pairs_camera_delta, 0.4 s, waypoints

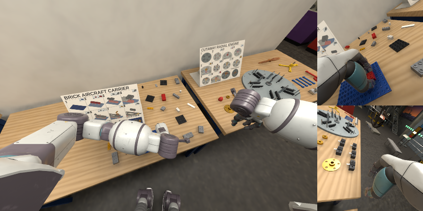R 470 108 645, 0 58 81, 99 9 -7, 43, tips 21 26 153, 30 89 154, 6 90 154. L 24 197 725, 0 56 83, 31 79 -53, 25, tips 21 -36 152, 29 -82 154, 6 -82 154. Base. Camera 735, 0 -58 -81

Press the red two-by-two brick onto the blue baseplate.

R: position x=+0 y=+0 z=+1 thumb thumb_x=+0 thumb_y=+0 thumb_z=+0 index index_x=+0 index_y=+0 index_z=-1 middle middle_x=+0 middle_y=-1 middle_z=+0 | L: position x=-1 y=+7 z=+7 rotation rx=-0.2 ry=-0.2 rz=+0.2 grip=-14 thumb thumb_x=+2 thumb_y=-25 thumb_z=-9 index index_x=+0 index_y=+18 index_z=-5 middle middle_x=+0 middle_y=+9 middle_z=-3 | base forward=+0 left=+0 turn_left=+0.0
